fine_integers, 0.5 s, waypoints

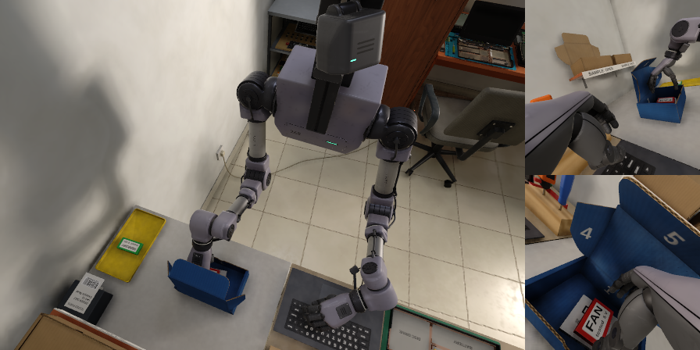R 541 -209 908, 1 0 -100, 99 17 1, 79, tips 14 0 124, 25 93 125, 5 94 125, -15 94 122, -38 93 108. L 523 152 944, 10 -54 -84, -74 52 -43, 29, tips 15 -25 125, 22 -69 126, 5 -69 126, -13 -69 122, -33 -70 109. Base. Camera 708 43 1921, -51 -18 -84, -35 94 1
54070,-20855,90792,20197,24028,86,7902,1438,-37,12401,2476,9342,12533,500,9388,12531,-1496,9373,12212,-3767,9264,10772,52275,15217,94374,12091,-26177,8327,2897,1514,-2481,12470,2243,-6903,12581,500,-6853,12553,-1273,-6893,12174,-3280,-6959,10916,0,0,0

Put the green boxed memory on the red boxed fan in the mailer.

52274,-22198,91971,20210,24066,52,7375,1538,464,12402,2476,8942,12533,500,9088,12531,-1497,9173,12212,-3767,9164,10772,52249,15220,94367,12093,-26174,8319,2876,1517,-2555,12436,2279,-6832,12529,500,-6846,12556,-1318,-6940,12179,-3296,-6939,10915,-6,-11,1
